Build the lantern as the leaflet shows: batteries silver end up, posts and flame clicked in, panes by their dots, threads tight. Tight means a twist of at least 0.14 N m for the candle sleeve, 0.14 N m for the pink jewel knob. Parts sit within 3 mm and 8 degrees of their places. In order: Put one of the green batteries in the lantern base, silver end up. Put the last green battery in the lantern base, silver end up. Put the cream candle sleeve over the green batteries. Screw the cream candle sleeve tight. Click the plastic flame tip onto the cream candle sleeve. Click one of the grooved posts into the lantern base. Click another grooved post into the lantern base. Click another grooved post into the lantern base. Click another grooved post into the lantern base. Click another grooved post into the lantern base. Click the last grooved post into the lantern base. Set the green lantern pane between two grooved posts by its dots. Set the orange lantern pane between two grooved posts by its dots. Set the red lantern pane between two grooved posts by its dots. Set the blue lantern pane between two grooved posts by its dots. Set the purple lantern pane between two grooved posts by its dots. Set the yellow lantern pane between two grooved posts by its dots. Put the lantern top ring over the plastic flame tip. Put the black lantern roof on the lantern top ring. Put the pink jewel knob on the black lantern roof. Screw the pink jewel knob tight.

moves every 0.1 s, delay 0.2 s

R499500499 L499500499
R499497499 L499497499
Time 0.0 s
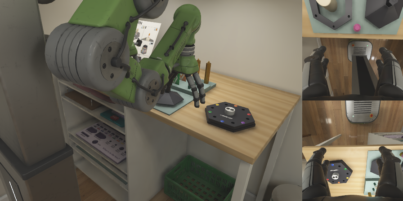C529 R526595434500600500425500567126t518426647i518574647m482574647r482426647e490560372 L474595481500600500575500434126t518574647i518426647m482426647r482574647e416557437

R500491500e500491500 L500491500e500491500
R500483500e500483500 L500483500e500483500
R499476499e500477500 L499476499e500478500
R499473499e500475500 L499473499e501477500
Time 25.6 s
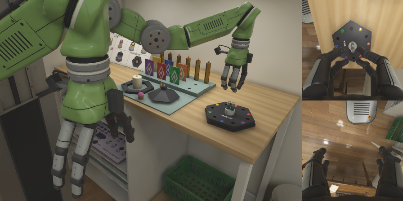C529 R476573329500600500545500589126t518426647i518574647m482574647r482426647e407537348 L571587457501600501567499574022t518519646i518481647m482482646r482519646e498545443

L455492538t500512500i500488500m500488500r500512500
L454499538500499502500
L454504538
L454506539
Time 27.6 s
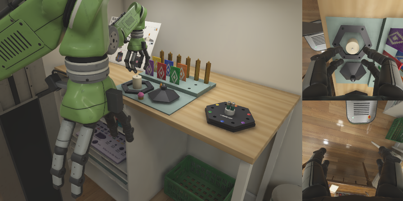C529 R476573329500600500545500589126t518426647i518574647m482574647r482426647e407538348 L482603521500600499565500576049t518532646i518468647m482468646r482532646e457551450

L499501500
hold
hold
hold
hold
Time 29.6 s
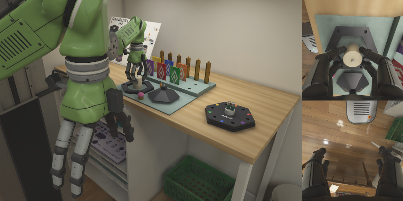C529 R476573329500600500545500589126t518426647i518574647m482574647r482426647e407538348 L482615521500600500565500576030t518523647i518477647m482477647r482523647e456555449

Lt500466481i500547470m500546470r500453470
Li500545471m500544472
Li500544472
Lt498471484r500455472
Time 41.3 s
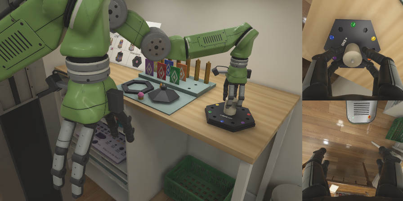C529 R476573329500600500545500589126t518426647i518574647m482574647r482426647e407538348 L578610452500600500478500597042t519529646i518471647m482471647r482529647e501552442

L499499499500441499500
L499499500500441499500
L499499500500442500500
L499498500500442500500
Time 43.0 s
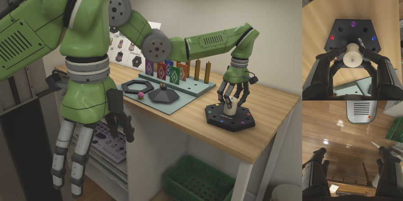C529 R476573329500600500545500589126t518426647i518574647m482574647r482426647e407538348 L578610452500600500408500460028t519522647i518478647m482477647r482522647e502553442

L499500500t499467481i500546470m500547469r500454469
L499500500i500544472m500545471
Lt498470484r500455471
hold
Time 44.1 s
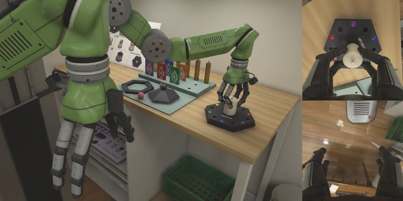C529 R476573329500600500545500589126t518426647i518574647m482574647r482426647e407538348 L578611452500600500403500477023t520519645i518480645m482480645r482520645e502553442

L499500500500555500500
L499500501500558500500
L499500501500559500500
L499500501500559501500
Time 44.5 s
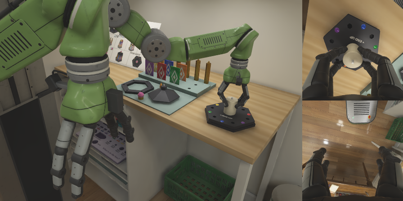C529 R476573329500600500545500589126t518426647i518574647m482574647r482426647e407538348 L578611452500600500416500554023t520519645i518480645m482480645r482520645e501553442

L499500501500559501500
L499500501500559500500
L499500501500559500500
L500500501500559500500
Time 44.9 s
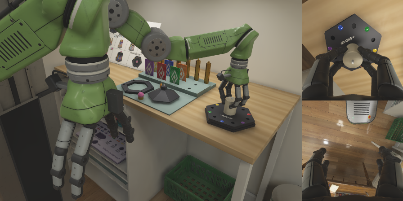C529 R476573329500600500545500589126t518426647i518574647m482574647r482426647e407538348 L578611452500600500478500598023t520519645i518480645m482480645r482520645e501552442

L500500500500559500500
L500500500501559500500
L500500500501559500500
L500500501500559500500
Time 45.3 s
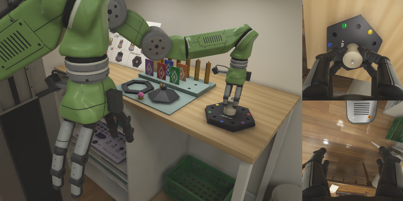C529 R476573329500600500545500589126t518426647i518574647m482574647r482426647e407538348 L578611452500600500561500579023t520519645i518480645m482480645r482520645e501551442

L500500501500558500500
L500500500501558500500
L500500500501559500500
L500500500500559500500
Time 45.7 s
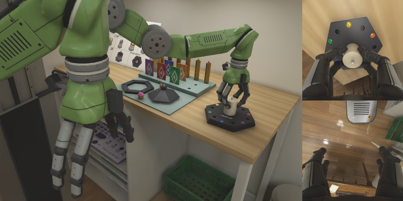C529 R476573329500600500545500589126t518426647i518574647m482574647r482426647e407538348 L578611452500600500600500503023t520519645i518480645m482480645r482520645e502549442

L500500500500559500500t498471484i501544473m501544472r501456472
L500500500500559500500i501544473m501544472r501456472
L500500500500559500500i501544473m501544472r501456472
L499500500500559500500i501544473m501544472r501456472
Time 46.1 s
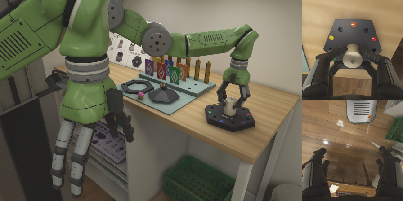C529 R476573329500600500545500589126t518426647i518574647m482574647r482426647e407538348 L578611452499600500566500425023t520519645i518480645m482480645r482520645e502547442

L499500500500558499500i501544473m501544472r501456472
L499500500500553500500i501543473m501544472r501456472
L499500500500546500500t499477489i501535482m501536481r501464481
L499499500500528500500t499492497i500513496m500513496r500487496
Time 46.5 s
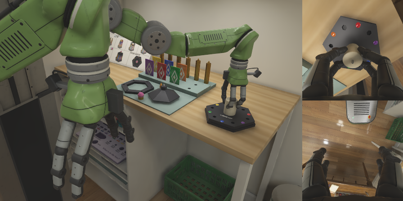C529 R476573329500600500545500589126t518426647i518574647m482574647r482426647e407538348 L578612452500600500479500402023t520519645i518480645m482480645r482520645e502546442

Lt500501500i500500501m500500501r500500501
L499498500t500501500i500499500m500499500r500501500
Lt500501500i500499500m500499500
L499498499t500501499i500499499m500499499r500501499
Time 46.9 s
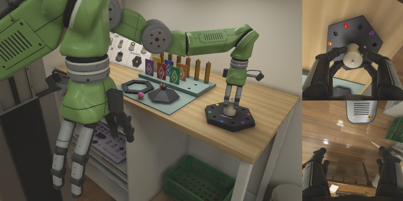C529 R476573329500600500545500589126t518426647i518574647m482574647r482426647e407538348 L578611452500600500463500407028t520522645i518478646m482477646r482523646e502545442

Lt499504500i500495500m500496500r500504500
L499497500t499507501i500494500m500494500r500506500
L499497500500497500500t498506501i500494500m500494500r500506500
L499498500500484500500t499503501i500497500m500497500r500503500
L499499499500468499500i500499501r500501501
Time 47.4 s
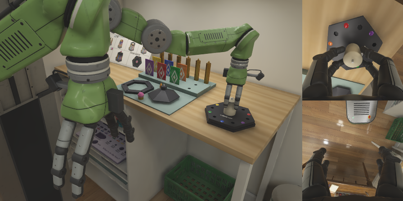C529 R476573329500600500545500589126t518426647i518574647m482574647r482426647e407538348 L578611452500600500468500405041t519528646i518472646m482471646r482529646e502545442

L499499499500454499500
L499499500500446500500
L499499500500443500500
L499499500500443499500m500500501
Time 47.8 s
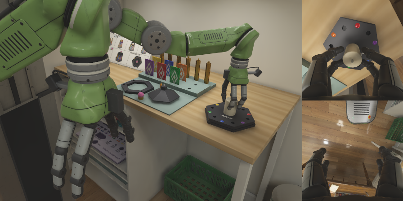C529 R476573329500600500545500589126t518426647i518574647m482574647r482426647e407538348 L578611452500600500526500403042t519528646i518471647m482471646r482529647e502546442

L498499500500443499500
L498499500500443500500
L499499500500443500500
L499499500500443500500
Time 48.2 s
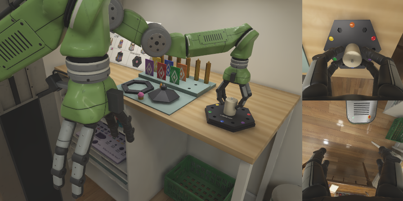C529 R476573329500600500545500589126t518426647i518574647m482574647r482426647e407538348 L578611452500600500594500466042t519528646i518471647m482471647r482529647e501548442

L499499500500447500500
L499498500500455500500
L499499499500473500500
hold
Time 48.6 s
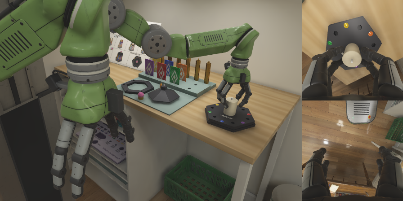C529 R476573329500600500545500589126t518426647i518574647m482574647r482426647e407538348 L578611452500600500595500532042t519528646i518471647m482471647r482529647e502549442

hold
hold
hold
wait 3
Lt500495501i500506500m500506500r500494500
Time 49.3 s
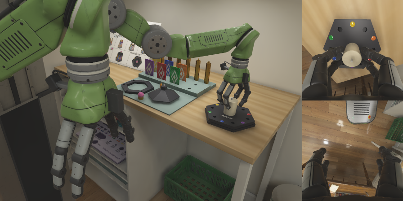C529 R476573329500600500545500589126t518426647i518574647m482574647r482426647e407538348 L578611452500600500592500539041t519528646i518471647m482471647r482529647e502549442

L499500500t500490501i500512500m500512500r500488500
Lt500491500i500509500m500509500r500491500
Lt500493497i500513496m500513496r500488496
Lt500481490i500531485m500531485r500472486
L500500500t500469482i500545471m500545471r500457472
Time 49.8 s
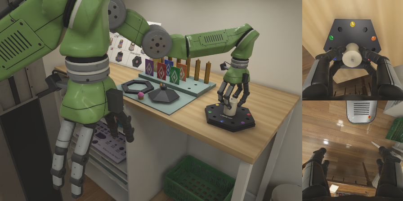C529 R476573329500600500545500589126t518426647i518574647m482574647r482426647e407538348 L578611452500600500592501539029t519522647i518477647m482477647r482521647e502549442

L500500500t500471484i500542474m500542474r500460475
L500500500t499469483i500545471m500544472r500458473
Lt498471484
hold
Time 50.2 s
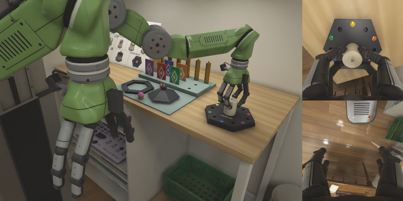C529 R476573329500600500545500589126t518426647i518574647m482574647r482426647e407538348 L578612452499600500592501539024t520519644i518479645m482480645r482519645e502550442

hold
L500499500500514499500
L500499500500530499500
L500499500500541500500
L500500500500548500500
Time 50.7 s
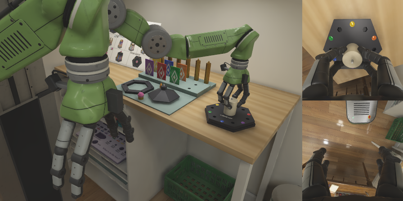C529 R476573329500600500545500589126t518426647i518574647m482574647r482426647e407538348 L578612452500600500597500526024t520519644i518479645m482480645r482519645e502549442

L500500500500550499500
L500499500500551499500
L500500500500551499500
L501500500500551499500
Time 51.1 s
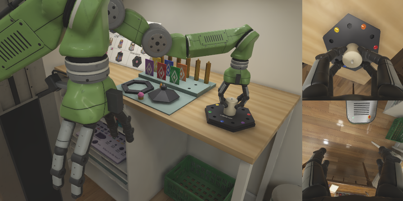C529 R476573329500600500545500589126t518426647i518574647m482574647r482426647e407538348 L578612452499600500587500450024t520519644i518479645m482480645r482519645e502548442

L501500500500551500500
L501500500500550500500
L500499500500547499500
L500499500500541499500
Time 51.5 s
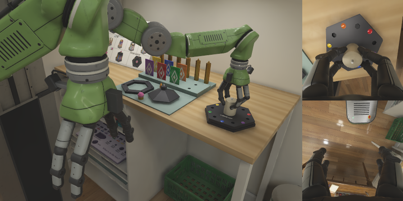C529 R476573329500600500545500589126t518426647i518574647m482574647r482426647e407538348 L578612452499600500530501405024t520519644i518479645m482480645r482519645e502547442

L500499500500525500500
hold
hold
hold
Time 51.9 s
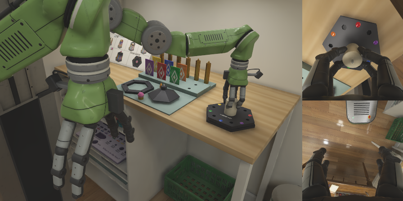C529 R476573329500600500545500589126t518426647i518574647m482574647r482426647e407538348 L578612452500600501493501400024t520519644i518479645m482480645r482519645e502546442

Lt499485494i501526489m501524490r501476490
L499497499t500499500i500501500m500501500r500499500
Lt500501500i500499500m500499500r500501500
L499496499t500501500i500499500m500499500r500501500
Lt500501499i500499499m500500499r500501499
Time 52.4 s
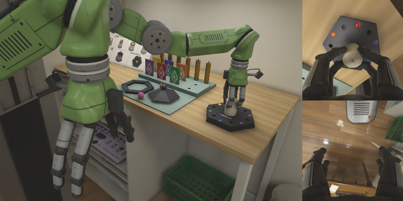C529 R476573329500600500545500589126t518426647i518574647m482574647r482426647e407538348 L578611452500600501492501400028t521521645i518477646m482478646r482521646e502546442

Lt499502499m500499499r500501499
L498498500t499506500i500496500m500495500r500505500
Lt498507502i500495501m500494501r500507501
Lt499505502
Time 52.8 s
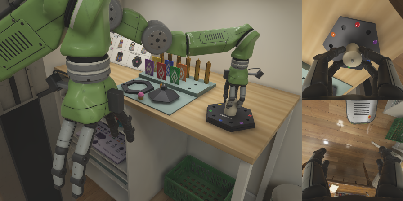C529 R476573329500600500545500589126t518426647i518574647m482574647r482426647e407538348 L578611452500600501492501400033t520524645i518475646m482475646r482524645e502546442

Lt499502501m500498500r500503501
hold
hold
hold
L498488499
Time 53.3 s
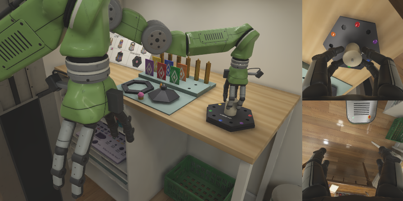C529 R476573329500600500545500589126t518426647i518574647m482574647r482426647e407538348 L578611452500600501492500400042t519529646i518471647m482471646r482529647e502546442

L498476499
L498468500500498500500
L496464502500495500500
L487460510500490500500
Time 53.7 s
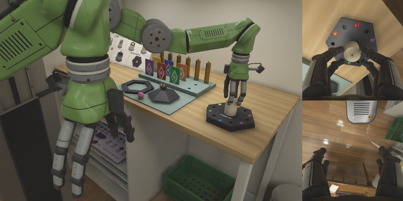C529 R476573329500600500545500589126t518426647i518574647m482574647r482426647e407538348 L578603452500600500493500400042t519529646i518471647m482471646r482529647e501544442

L476461518500484500500t500498500i500503500m500502500r500497500
L465473527500479501500t500497500i500505499m500504500r500495499
L458488533500478501500t500485496i500522493m500521494r500478493
L455500535500479501500t500498500i500502500m500502500r500498500
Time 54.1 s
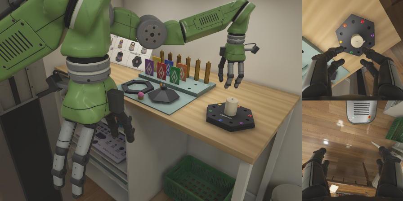C529 R476573329500600500545500589126t518426647i518574647m482574647r482426647e407538348 L567587460501600500519500402036t519526646i518475646m482474646r482526646e494542444

L455507536500481501500t500489497i500515496m500515496r500485496
L456511536500483502500t500506502i500491503m500492503r500509503
L456513536500484502500
L456514537500484501500
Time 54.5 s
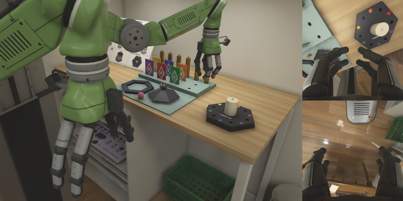C529 R476573329500600500545500589126t518426647i518574647m482574647r482426647e407538348 L550590473501600500542500409017t519518644i518485644m482485644r482515644e480547447

L456515536500483501500
L453515529501482501500
L451516522501483501500
L454516516500488501500
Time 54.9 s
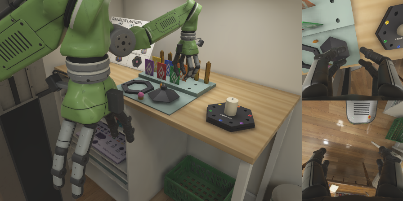C529 R476573329500600500545500589126t518426647i518574647m482574647r482426647e407538348 L528597488501600500566499425034t519525646i518476646m482476647r482525646e467551446

L461515511500493501500
L472516506501495501500
L482515504501496501500
L491510502
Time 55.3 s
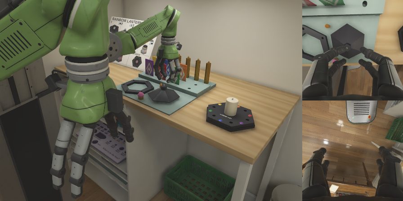C529 R476573329500600500545500589126t518426647i518574647m482574647r482426647e407538348 L514603492500600500573499432034t519525646i518476646m482476647r482525646e458555442

hold
L499500500
hold
hold
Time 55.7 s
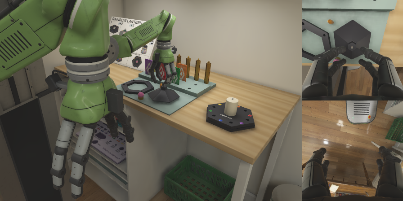C529 R476573329500600500545500589126t518426647i518574647m482574647r482426647e407538348 L512605492500600500574500433034t519525646i518476646m482476647r482525646e457555441

hold
hold
hold
L500499501
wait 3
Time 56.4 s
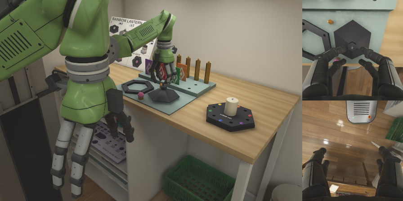C529 R476573329500600500545500589126t518426647i518574647m482574647r482426647e407538348 L512605492500600500574500433034t519525646i518476646m482476647r482525646e457555441

L497505499
L496510498
L497513498
L499513500
L499511500
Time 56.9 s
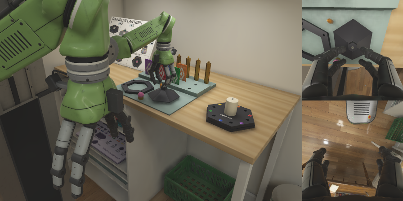C529 R476573329500600500545500589126t518426647i518574647m482574647r482426647e407538348 L511608492500600500574500433034t519525646i518476646m482476647r482525646e456557440

L499508499t500498500i500502500m500503500r500498500
L499505500t500492500i500507500m500508500r500492500
L499504500t500489500i500511500m500512500r500489500
Lt500489500i500511500m500511500r500489500
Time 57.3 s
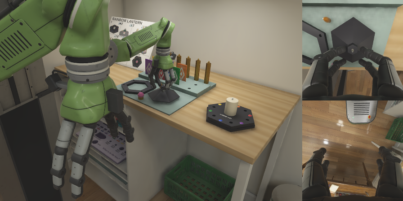C529 R476573329500600500545500589126t518426647i518574647m482574647r482426647e407538348 L511613492499600500574500433029t519522646i518478646m482478647r482522646e456558440

Lt500494498i500509497m500509497r500491497
Lt500482490i500528485m500524486r500476487
Lt500470481i500543471m500537473r500464474
Lt500467479i500545468m500533474r500467475
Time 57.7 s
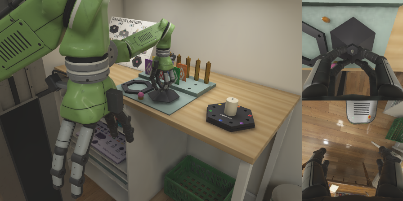C529 R476573329500600500545500589126t518426647i518574647m482574647r482426647e407538348 L511613492500600500574500433020t519517647i518482647m482490645r482511645e456558440

Lt500466479i500546468m500533475r500467476
Lt500466480m500533476
hold
hold
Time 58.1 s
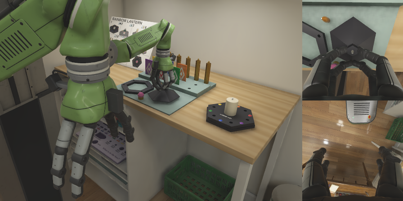C529 R476573329500600500545500589126t518426647i518574647m482574647r482426647e407538348 L511614492500600500574500433017t519516645i518483646m482496641r482505641e456558440

L499497500
L500495499
L502494495
L505495491
L508496486
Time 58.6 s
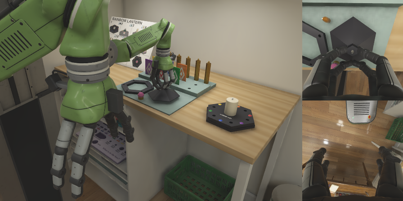C529 R476573329500600500545500589126t518426647i518574647m482574647r482426647e407538348 L512612492500600500574500433017t519516645i518483646m482496641r482505641e456558440

L510499484
L508502487
L505503492
L502503496500500499500
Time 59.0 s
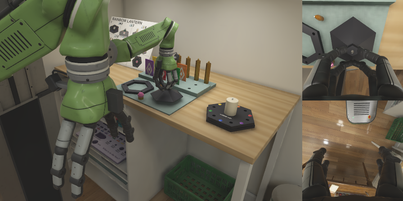C529 R476573329500600500545500589126t518426647i518574647m482574647r482426647e407538348 L516612486499600500574501433017t519516645i518483646m482496641r482505641e456558439

L500503499t500474486i500538478m500526483r500474483
L499502500t500491497i500515495m500510496r500490496
Lt500501500i500500501m500500501r500500501
Lt500501500i500499500m500499500r500501500
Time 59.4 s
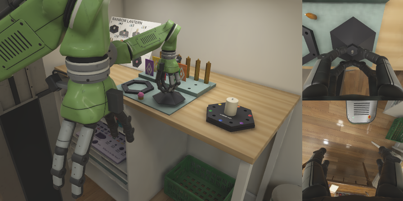C529 R476573329500600500545500589126t518426647i518574647m482574647r482426647e407538348 L517614485500600500574500433018t519516645i518483646m482496641r482506641e455559439

L499500499t500501499i500498499m500499499r500501499
Lt500501499i500498499m500499499r500501499
Lt500504500i500495500m500493501r500507501
Lt500506501i500495501m500488503r500511503
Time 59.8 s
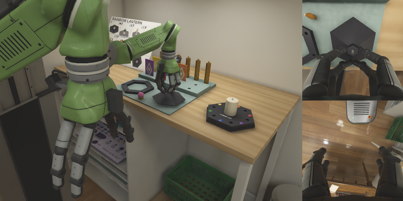C529 R476573329500600500545500589126t518426647i518574647m482574647r482426647e407538348 L517614485500600500574500433023t519519646i518480646m482493642r482508642e455559439

Lt500504501i500497501m500487504r500512504
L499498500m500490503r500509503
L499489500m500493502r500506502
L500478501500499500500
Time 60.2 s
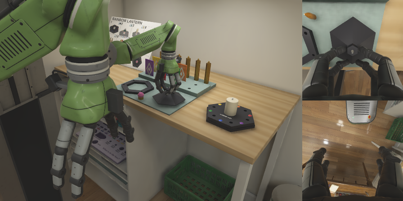C529 R476573329500600500545500589126t518426647i518574647m482574647r482426647e407538348 L517614485500600500574500433033t519524646i518476647m482480646r482520646e455558439

L501469503500495500500
L501466509500491500500r500501500
L498474525500484500500m500499500r500501500
L493487540499478500500t500498500i500503500m500503500r500497500
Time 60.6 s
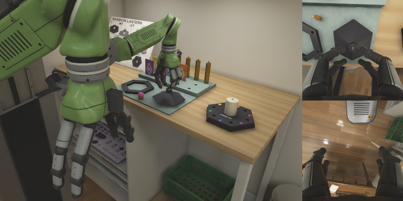C529 R476573329500600500545500589126t518426647i518574647m482574647r482426647e407538348 L517602486501600501579500438033t519524646i518476647m482477647r482523647e457555440

L491505547499479500500t500495500i500506500m500505500r500495500
L491520547500482501500
L492527541501484501500t500497499i500506498m500506498r500495498
L494528533501486500500t500487496i500519493m500519493r500481493
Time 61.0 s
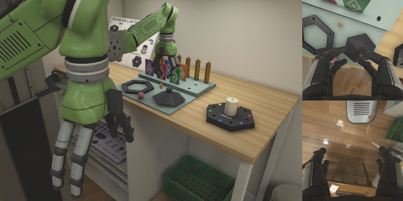C529 R476573329500600500545500589126t518426647i518574647m482574647r482426647e407538348 L514603505500600499593500464024t519520646i518480647m482481647r482520647e463555449

L496525521501490499500t500497499i500506498m500506498r500495498
L497519510502494499500t500492497i500512496m500511496r500488496
L498510503502497500500t500506503i500490504m500489504r500510504
L499503500501499500500
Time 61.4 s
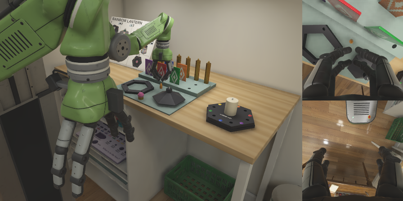C529 R476573329500600500545500589126t518426647i518574647m482574647r482426647e407538348 L512614515500600499598500480005t519513644i518492643m482492643r482509643e465558454

hold
hold
L499505500i500498500
L498510500
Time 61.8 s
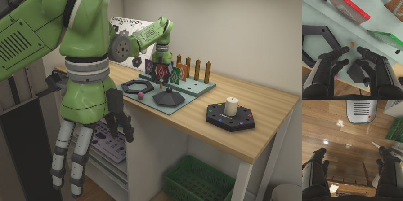C529 R476573329500600500545500589126t518426647i518574647m482574647r482426647e407538348 L512615515500600500598500481020t519518647i518483647m482482647r482518646e465558454

L498513500
L499513500
L499511500
L499508499t500496500i500503500m500503500r500497500
